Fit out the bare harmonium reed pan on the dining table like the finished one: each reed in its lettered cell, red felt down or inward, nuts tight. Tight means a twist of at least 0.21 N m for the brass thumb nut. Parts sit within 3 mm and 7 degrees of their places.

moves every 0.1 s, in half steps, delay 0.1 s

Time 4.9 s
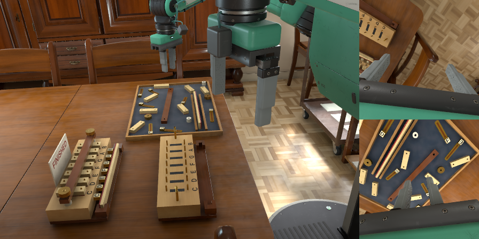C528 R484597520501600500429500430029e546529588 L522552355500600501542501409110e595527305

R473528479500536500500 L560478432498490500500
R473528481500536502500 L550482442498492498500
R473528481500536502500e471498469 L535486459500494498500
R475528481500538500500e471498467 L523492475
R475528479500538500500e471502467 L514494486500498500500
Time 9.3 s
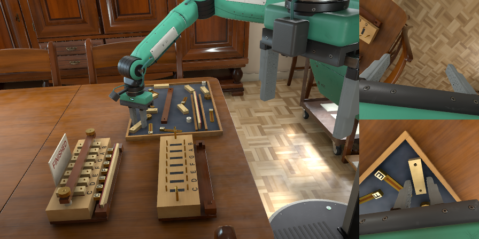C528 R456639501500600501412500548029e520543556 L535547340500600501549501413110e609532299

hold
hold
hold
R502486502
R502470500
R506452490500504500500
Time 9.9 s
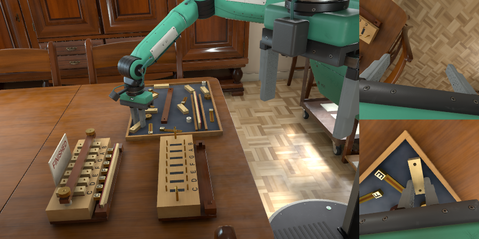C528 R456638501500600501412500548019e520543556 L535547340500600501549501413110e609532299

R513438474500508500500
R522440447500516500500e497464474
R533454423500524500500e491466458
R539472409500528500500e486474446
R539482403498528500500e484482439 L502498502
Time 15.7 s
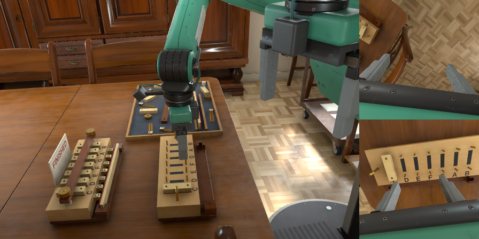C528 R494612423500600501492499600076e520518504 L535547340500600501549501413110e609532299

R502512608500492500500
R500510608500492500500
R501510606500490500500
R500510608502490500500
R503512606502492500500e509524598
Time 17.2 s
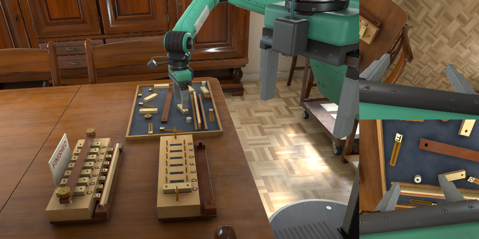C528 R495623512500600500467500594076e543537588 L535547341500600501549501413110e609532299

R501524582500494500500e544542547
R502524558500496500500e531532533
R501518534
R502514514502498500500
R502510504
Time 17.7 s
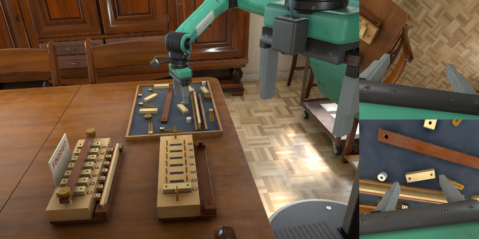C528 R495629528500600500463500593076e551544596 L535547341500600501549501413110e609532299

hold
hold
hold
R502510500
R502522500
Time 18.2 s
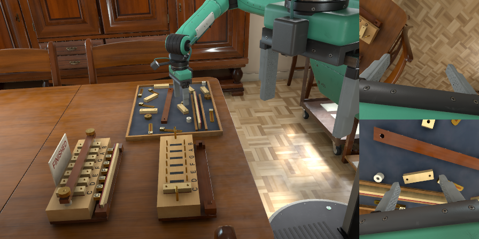C528 R495631529501600501462499593076e550544596 L535547341500600501549501413110e609532299

R502530500
R504532498498500500500
R504528498
R502522500
R502514500
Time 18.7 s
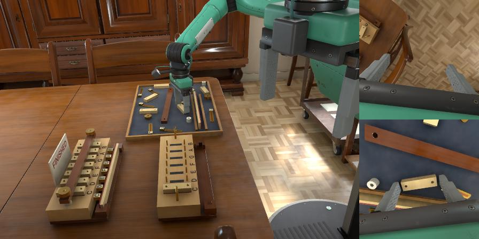C528 R495639528501600500462500593076e549547595 L535547341500600501549501413110e609532299

R502506500
R502502500
R502500500500500500460
R502498500500500500460
R500498500500500500460
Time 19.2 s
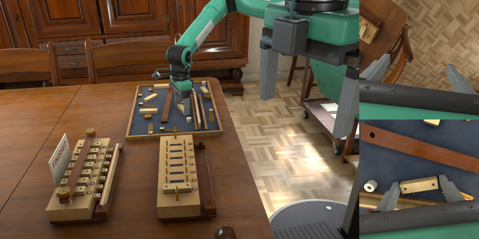C528 R495640528501600500462500593067e548548595 L535547341500600501549501413110e609532299

R500498500500500502490
R502496500500500502490
R502484502500500500490
R502466500
R502440488500498500500
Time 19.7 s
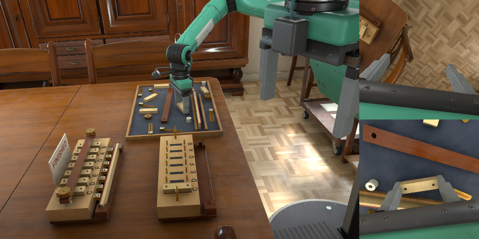C528 R495638528500600500462500593067e549548595 L535547341500600501549501413110e609532299

R501420474500492500500e496468492
R500420448500484500500e475462471
R499434422500478500500
R497456404500472500500
R499478396500470498500
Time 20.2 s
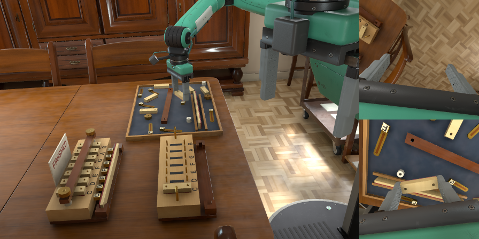C528 R494619512500600500448500585067e542539588 L535547340500600501549501413110e609532299

R500488392500468500500e433478418
R498492390500468502500
R498492390498468500500
R498492392498468500500
R498492392500468500500
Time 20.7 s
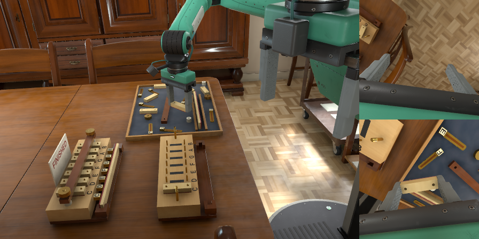C528 R493617485501600501426500568067e528535569 L535547340500600501549501413110e609532299

R498492392500468500500e455496402
R498492392498468500500e461498401
R498490392498470502500e467502401
R498492392498468502500e471510399
R497492394498468500500e477510399
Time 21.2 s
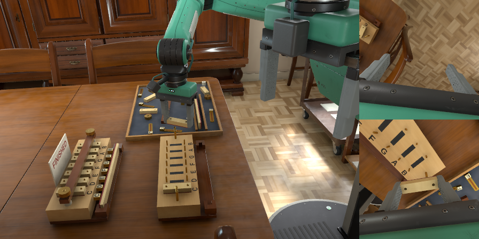C528 R492615455500600501410500543067e517534543 L535547340500600501549501413110e609532299

R498492392498468500500
R498492392498468502500
R498496392500468502500
R497500396500470502500
R497512406498472500500
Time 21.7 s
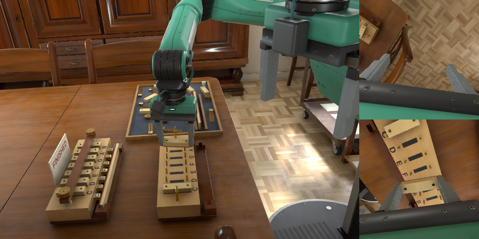C528 R491614421500600501401500511067e513539509 L535547340500600501549501413110e609532299

R499528422498476500500
R500532452498486502500
R499528480500494502500
R498520496
R502512500
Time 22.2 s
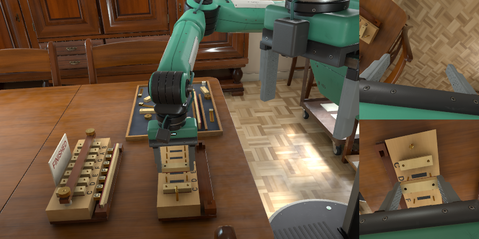C528 R490621409500600501400501499067e514545497 L535547340500600501549501413110e609532299

R502504502
hold
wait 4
R502498504
hold
hold
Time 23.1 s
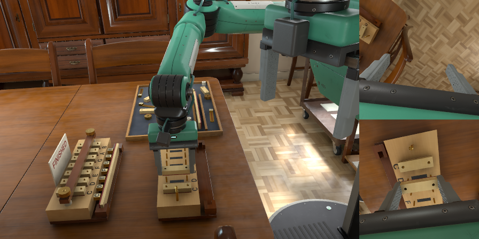C528 R490622409500600501400500499067e514546497 L535547340500600501549501413110e609532299

hold
R502506502498498500500
R502514504
R502520504
R502520502
R502520502
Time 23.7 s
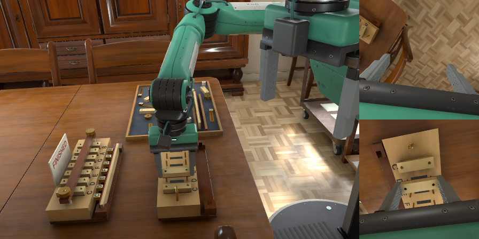C528 R490625410500600500400500498067e514548497 L535547340500600501549501413110e609532299

R502518502
R502512502
R502506502
hold
hold
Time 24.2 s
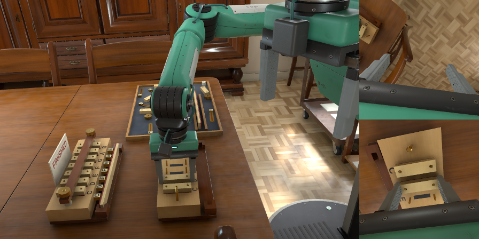C528 R490629409500600500400500498067e513550497 L535547340500600501549501413110e609532299

R500500502500500500510
R500500502500500500509
R502498502
hold
R502490502
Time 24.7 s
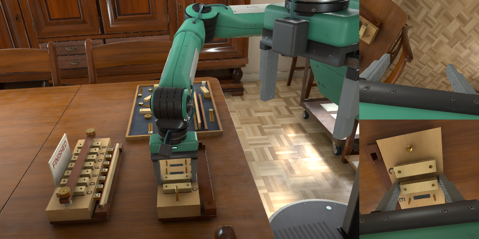C528 R490630410500600500400500498076e513550496 L535548340500600501549501413110e609532299

R502478502
R500464508
R497450520
R493450544e497466536
R484458574500502500500
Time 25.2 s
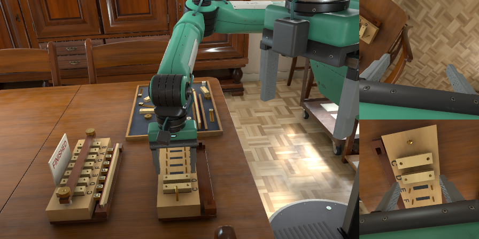C528 R490621412500600500400500498076e513546499 L535548340500600501549501413110e609532299

R479472593
R479484601
R479492603500502500500
R477496603
R477498601502502500500
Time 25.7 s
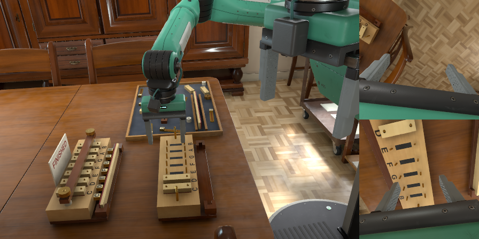C528 R483616440500600500400500500076e513540526 L535547340500600501549501413110e609532299

R477498603
R477498603500502500500e515496579
R477498603500502500500
R479498603
R479496603500502498500
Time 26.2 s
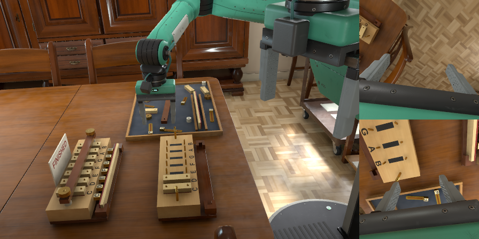C528 R477616465500600500400500501076e516539545 L535547340500600501549501413110e609532299

R477496603
R475498603502502500500
R477498601e528500557
R477498601500502500500e530500555
R477498603500504500500
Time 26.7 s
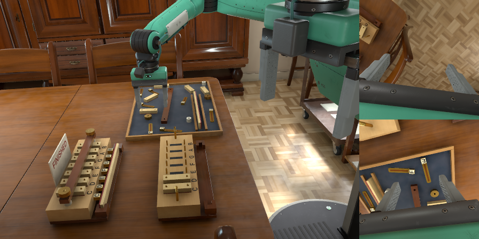C528 R470616496501600500400501503076e526540567 L535548340500600501549501413110e609532299

R479500603
R479506601
R479516599500502500500
R481532585
R486550566e508520514
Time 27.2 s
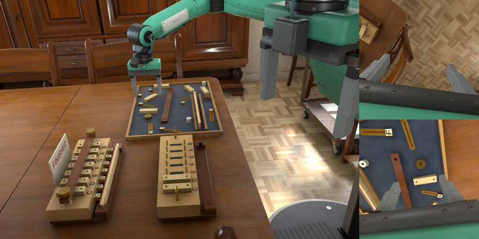C528 R464618520501600500400501505076e533544578 L535547341500600501549501413110e609532299

R491552542
R495538520
R500524506
R502512502
R502506500
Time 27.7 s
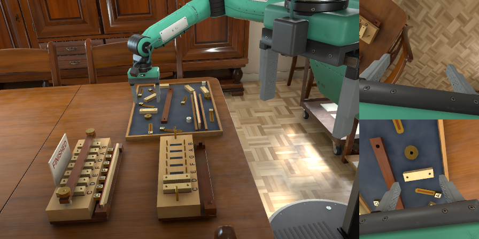C528 R462629528501600500400501505076e534548581 L535547340500600501549501413110e609532299

hold
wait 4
R502498498
hold
hold
hold
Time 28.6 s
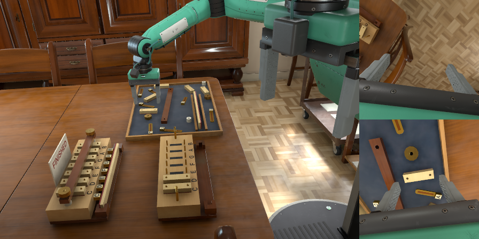C528 R462630528501600500400501505076e534548581 L535547340500600501549501413110e609532299

R502508500
R504520500
R504530500
R502534500500502502500
R502530500
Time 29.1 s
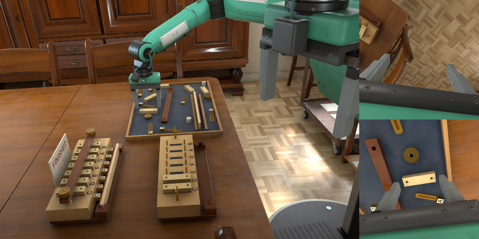C528 R462636528500600500400500505076e533551580 L535547340500600501549501413110e609532299

R502520500
R502512500
R502508500
hold
hold
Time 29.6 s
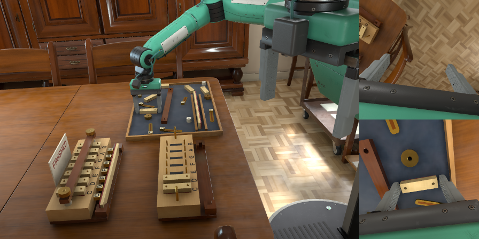C528 R462640528500600500400500506076e533553580 L535547340500600501549501413110e609532299

R502498500500498500460
R502498500500498500460
R502498500500500500460
R502498500500502500490
R502494500500500500490
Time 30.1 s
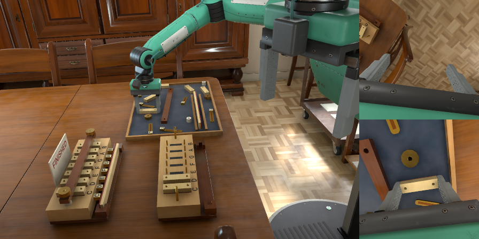C528 R462640527500600500400500505067e533553580 L535547340500600501549501413110e609532299

R502484500500500500490
R502468498
R504442492
R507420480e498464494
R511414458500498500500
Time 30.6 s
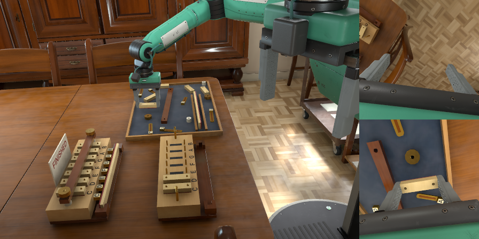C528 R463631526500600500400500505067e534550580 L535547341500600501549501413110e609532299

R520426437
R523448419
R525468407500498500500
R527486401e466486447
R527494399500498500500e464490441
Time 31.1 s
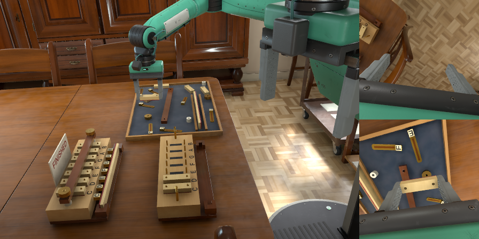C528 R468616506500600501400500504067e530542574 L535547340500600501549501413110e609532299

R529496397e464492437
R529498399498498500500e466496435
R527498399498498500500e468496433
R527498399500498500500
R527496399500498500500
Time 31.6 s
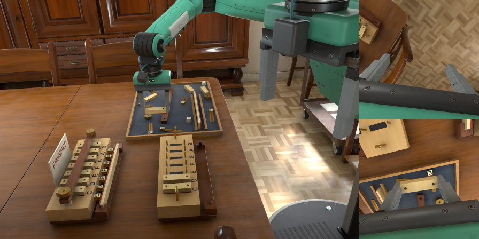C528 R475616475500600501400500502067e519539554 L535547340500600501549501413110e609532299

R529498401
R527496401498498500500
R527496401
R529496401500498500500e485496413
R529498401
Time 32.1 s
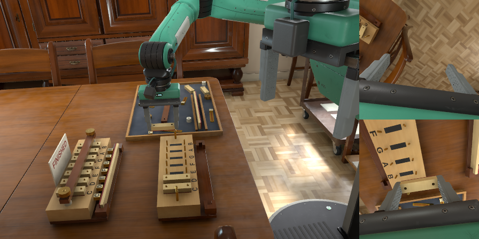C528 R483615447501600501400501500067e514539532 L535547340500600501549501413110e609532299

R527500401500498502500
R527504405
R525512411498498500500
R520520425498498500500
R514524452
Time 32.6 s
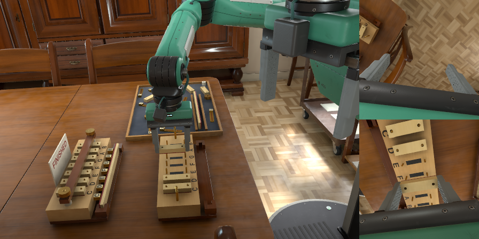C528 R489617423501600501400501499067e512541512 L535548340500600501549501413110e609532299

R509522478
R504516494
R502510498
hold
hold
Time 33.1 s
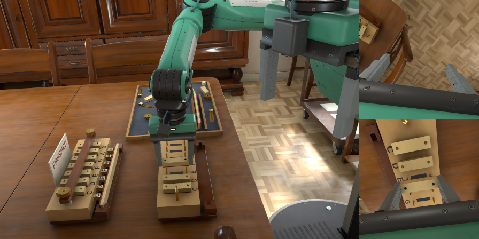C528 R490622418500600501400500499067e512545505 L535547340500600501549501413110e609532299

hold
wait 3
R502498504
hold
R502498504
hold
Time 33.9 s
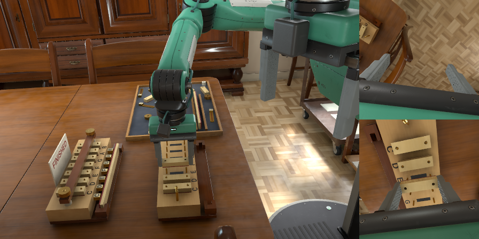C528 R490622418500600501400500499067e512545506 L535547340500600501549501413110e609532299

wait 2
R502506502
R502514500498498502500
R502520500
R502520502
R502518502
